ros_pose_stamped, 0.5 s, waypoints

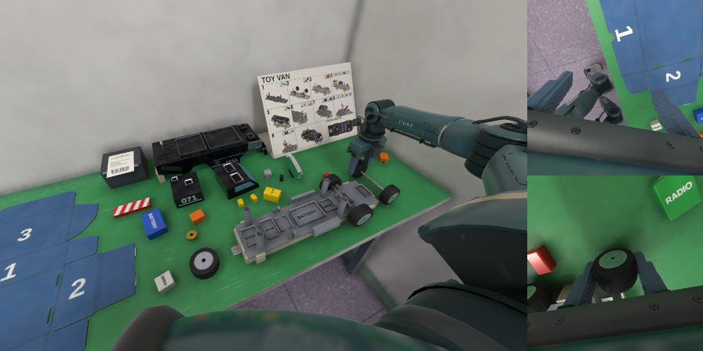R 471 -567 36, -1 -1 -100, 0 -100 1, 52. L 299 377 198, -1 1 -100, 87 -49 -1, 110. Base. Head -25 43. Camera 105 -35 517, 67 -31 -68, -42 -91 0
right_pose: {position: {x: 0.4711, y: -0.5667, z: 0.0360}, orientation: {x: 1.000, y: 0.000, z: -0.005, w: 0.004}}
right_gripper: {position: 0.0515}
left_pose: {position: {x: 0.2985, y: 0.3774, z: 0.1975}, orientation: {x: -0.864, y: -0.503, z: 0.002, w: 0.005}}
left_gripper: {position: 0.1100}
base: {forward: 0.0000, left: 0.0000, turn_left: 0.000}
head: {pan: -0.436, tilt: 0.747}

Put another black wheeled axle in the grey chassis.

right_pose: {position: {x: 0.4703, y: -0.5590, z: 0.1060}, orientation: {x: 1.000, y: 0.000, z: -0.005, w: 0.004}}
right_gripper: {position: 0.0497}
left_pose: {position: {x: 0.2983, y: 0.3773, z: 0.1978}, orientation: {x: -0.864, y: -0.503, z: 0.002, w: 0.005}}
